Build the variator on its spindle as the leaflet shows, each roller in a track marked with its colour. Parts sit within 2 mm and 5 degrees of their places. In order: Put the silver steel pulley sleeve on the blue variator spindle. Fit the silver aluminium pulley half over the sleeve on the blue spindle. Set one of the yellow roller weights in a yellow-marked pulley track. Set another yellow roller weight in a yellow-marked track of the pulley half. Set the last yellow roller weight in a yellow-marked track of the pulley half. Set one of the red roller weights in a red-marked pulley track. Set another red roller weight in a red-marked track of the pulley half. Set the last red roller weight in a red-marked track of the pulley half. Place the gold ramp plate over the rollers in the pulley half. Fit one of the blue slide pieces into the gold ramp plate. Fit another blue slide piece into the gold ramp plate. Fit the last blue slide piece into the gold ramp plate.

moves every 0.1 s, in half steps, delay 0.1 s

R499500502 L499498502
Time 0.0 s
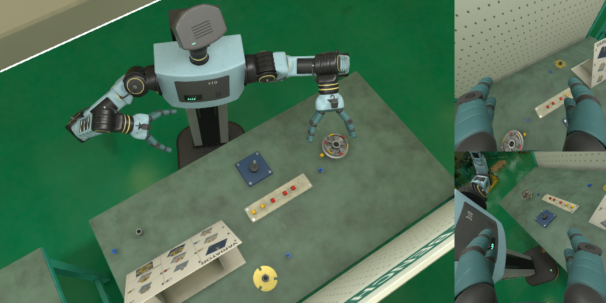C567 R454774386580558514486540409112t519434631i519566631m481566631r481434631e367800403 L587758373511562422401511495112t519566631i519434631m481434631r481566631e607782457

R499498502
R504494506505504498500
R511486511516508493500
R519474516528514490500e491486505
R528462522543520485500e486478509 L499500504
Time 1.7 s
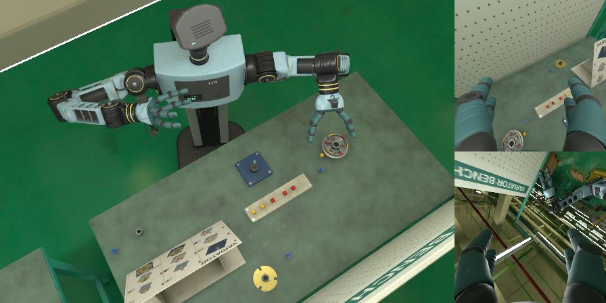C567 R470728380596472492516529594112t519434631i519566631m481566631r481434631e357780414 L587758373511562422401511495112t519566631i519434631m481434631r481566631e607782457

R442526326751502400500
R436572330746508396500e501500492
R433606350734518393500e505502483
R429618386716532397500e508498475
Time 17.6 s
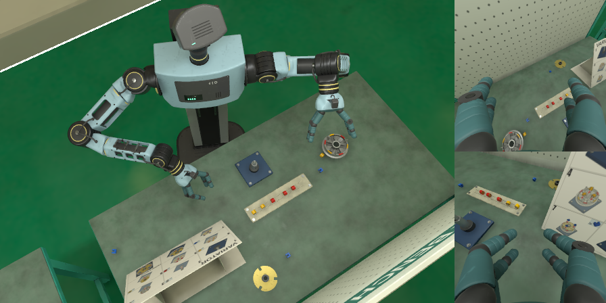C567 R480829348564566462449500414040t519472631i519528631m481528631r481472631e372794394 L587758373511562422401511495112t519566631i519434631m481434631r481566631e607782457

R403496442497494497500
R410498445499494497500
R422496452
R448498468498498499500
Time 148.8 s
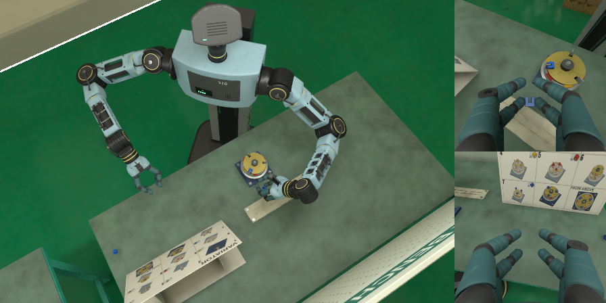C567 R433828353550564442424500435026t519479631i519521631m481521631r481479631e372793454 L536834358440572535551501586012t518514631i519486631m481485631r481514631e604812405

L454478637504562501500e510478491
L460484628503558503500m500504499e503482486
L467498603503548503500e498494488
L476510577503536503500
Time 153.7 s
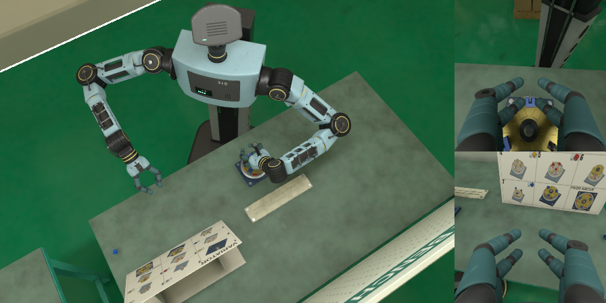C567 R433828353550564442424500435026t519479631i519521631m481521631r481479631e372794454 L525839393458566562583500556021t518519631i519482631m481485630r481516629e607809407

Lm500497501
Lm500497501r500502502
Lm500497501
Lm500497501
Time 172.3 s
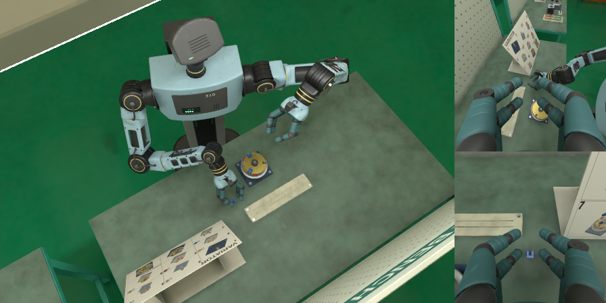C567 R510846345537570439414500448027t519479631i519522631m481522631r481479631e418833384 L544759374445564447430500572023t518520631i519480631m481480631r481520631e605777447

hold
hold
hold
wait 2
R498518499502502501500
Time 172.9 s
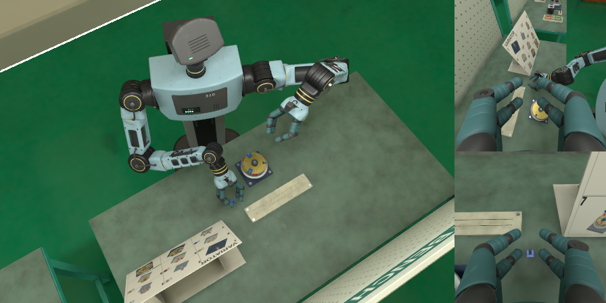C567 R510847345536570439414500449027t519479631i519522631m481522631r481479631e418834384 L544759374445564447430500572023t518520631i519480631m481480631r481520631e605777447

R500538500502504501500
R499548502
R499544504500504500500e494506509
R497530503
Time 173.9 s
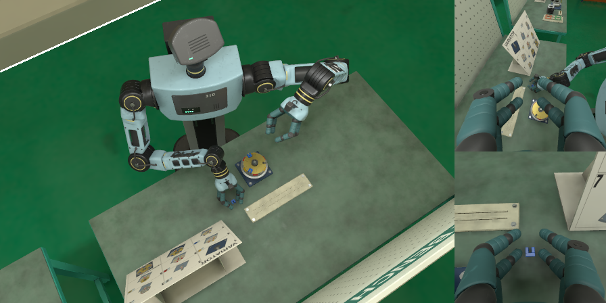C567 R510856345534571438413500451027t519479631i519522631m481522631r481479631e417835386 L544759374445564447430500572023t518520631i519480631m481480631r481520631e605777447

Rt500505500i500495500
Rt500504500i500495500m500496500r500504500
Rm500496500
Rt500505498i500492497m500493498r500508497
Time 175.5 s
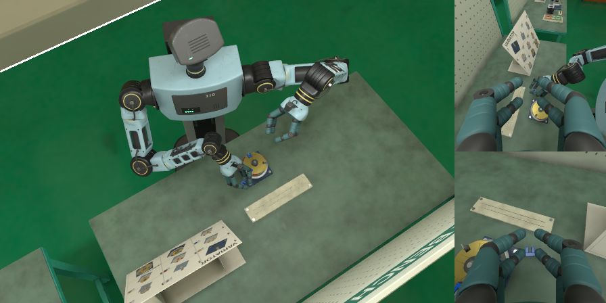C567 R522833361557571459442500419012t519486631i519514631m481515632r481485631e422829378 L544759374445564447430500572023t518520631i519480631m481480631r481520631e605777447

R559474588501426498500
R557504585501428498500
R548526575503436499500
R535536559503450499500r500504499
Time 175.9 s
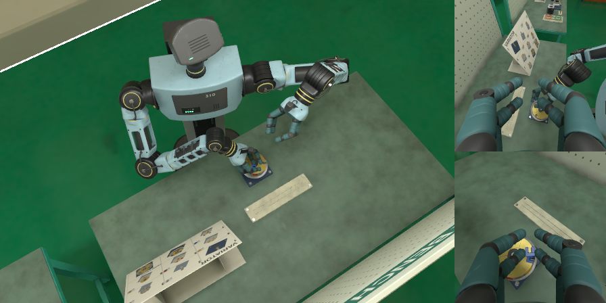C567 R532827375569571486480499402012t519486631i519514631m481514632r481485631e428826375 L544759374445564447430500572023t518520631i519480631m481480631r481520631e605777447

R521532539501468498500m500497498
R511522522501482498500
hold
Rr500504498
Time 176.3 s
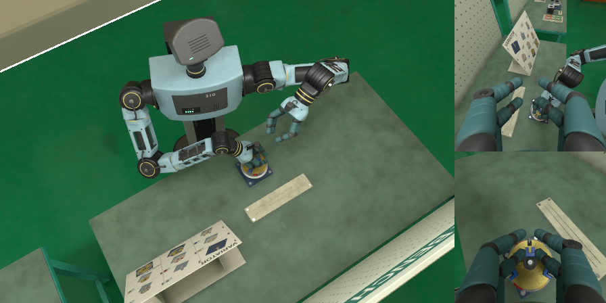C567 R537832383571571502503500400012t519486631i519514631m481514631r481485631e430827376 L544759374445564447430500572023t518520631i519480631m481480631r481520631e605777447

hold
hold
Rm500496499
Rr500504499
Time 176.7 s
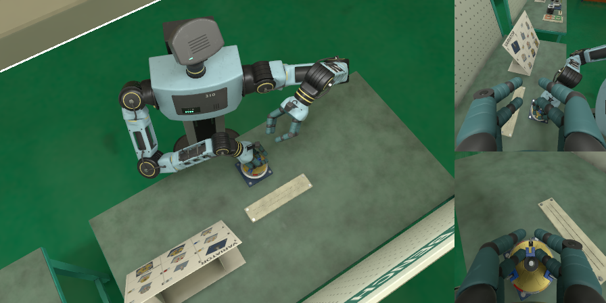C567 R538833384571571503504500400012t519486631i519514631m481515631r481486631e430827376 L544759374445564447430500572023t518520631i519480631m481480631r481520631e605777447

hold
hold
R514502501500504496500
R528508500499506491500e513502505
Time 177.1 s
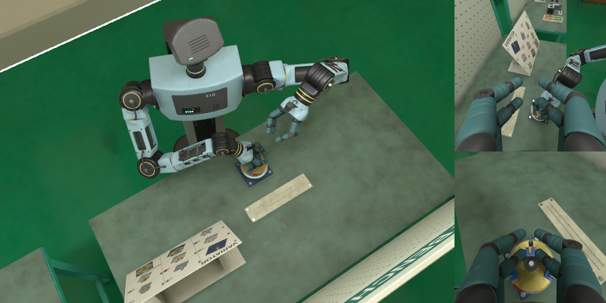C567 R538833384571571503504500400012t519486631i519514631m481515631r481486631e430827376 L544759374445564447430500572023t518520631i519480631m481480631r481520631e605777447

R527516502501506487500
R514522501499504487500m500495499
R504520501500502489500r500505499
R500514500
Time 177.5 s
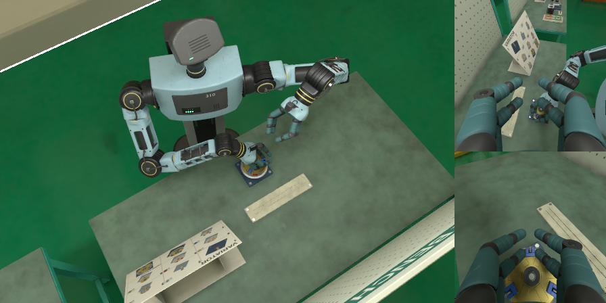C567 R542836384575566501501500400012t519486631i519514631m481514631r481486631e430828378 L544759374445564447430500572023t518520631i519480631m481480631r481520631e605777447

R499512502
R501512503500500500500
R499510502499500502500
R499508502
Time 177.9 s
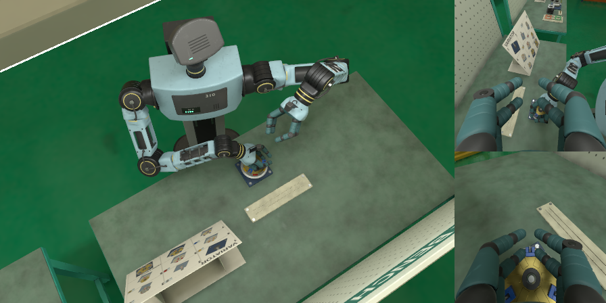C567 R542838384576565501501500400012t519486631i519514631m481514631r481486631e429829379 L544759374445564447430500572023t518520631i519480631m481480631r481520631e605777447

R499504502499500502500m500495499
hold
hold
hold
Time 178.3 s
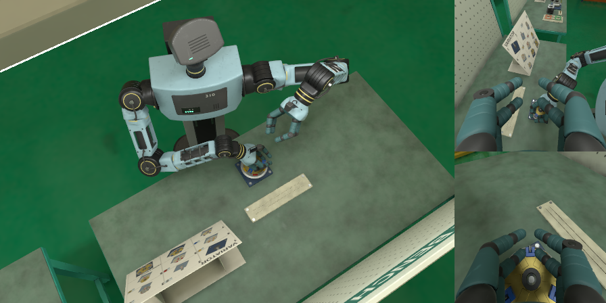C567 R542839384575566501501500400012t519486631i519514631m481514631r481486631e429829379 L543759374445564447430500572023t518520631i519480631m481480631r481520631e605777447

Rt500494500i500506500m500501499r500499499
Rm500502499r500498499
R497500501i500505500m500503499r500497499
Rm500504499r500497499
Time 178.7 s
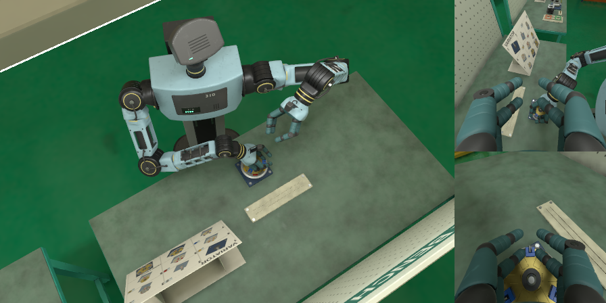C567 R543839384575566501501500400021t519481631i519518631m481515631r481484631e429829379 L544759374445564447430500572023t518520631i519480631m481480631r481520631e605777447

Rr500497499
Rm500504500r500497500
hold
Rr500499501
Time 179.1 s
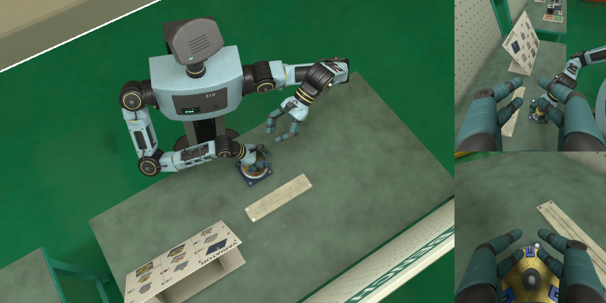C567 R542839384575566501501500400023t519480631i519520631m481519630r481482630e429829379 L544759374445564447430500572023t518520631i519480631m481480631r481520631e605777447

Rm500502501r500499501
hold
hold
R499474502
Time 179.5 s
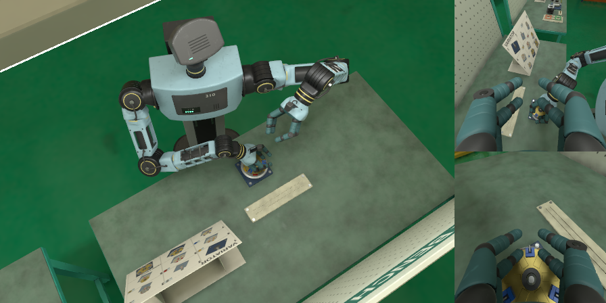C567 R542839384575566501501500400023t519480631i519520631m481520631r481481631e429829379 L544759374445564447430500572023t518520631i519480631m481480631r481520631e605777447

R499446502
R499416502m500499500
R497402501
R497402501
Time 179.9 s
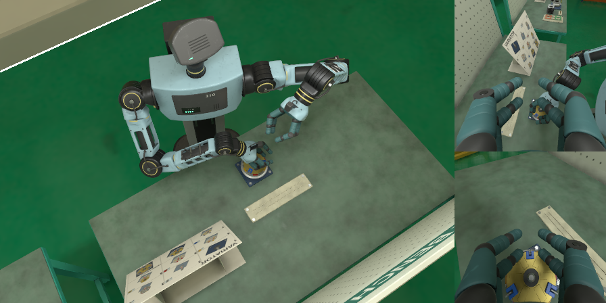C567 R543830383575566501501500400023t519480631i519520631m481521631r481480631e431827377 L544759374445564447430500572023t518520631i519480631m481480631r481520631e605777447

R497412501e534464475
R499440502
hold
hold
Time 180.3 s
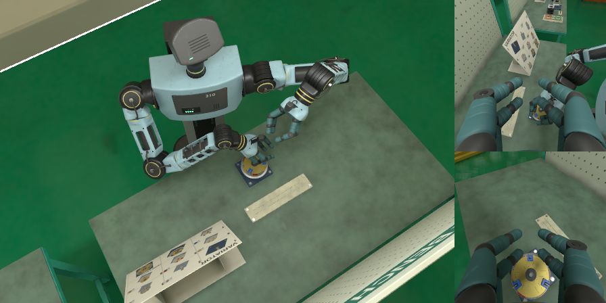C567 R543817383575566501501500400023t519480631i519520631m481520631r481480631e437822373 L544759374445564447430500572023t518520631i519480631m481480631r481520631e605777447

hold
hold
hold
hold
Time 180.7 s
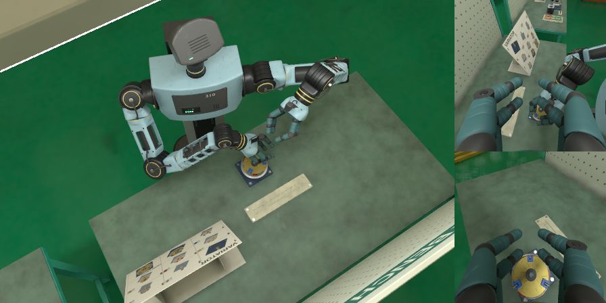C567 R543816384575566501501500400023t519480631i519520631m481520631r481480631e437821373 L544759374445564447430500572023t518520631i519480631m481480631r481520631e605777447

hold
hold
hold
hold
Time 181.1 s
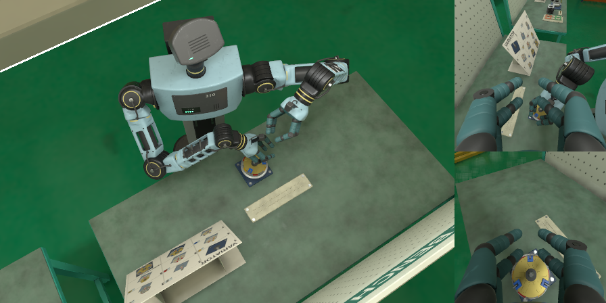C567 R543816383575566501501500400023t519480631i519520631m481520631r481480631e437821373 L544759374445564447430500572023t518520631i519480631m481480631r481520631e605777447

done
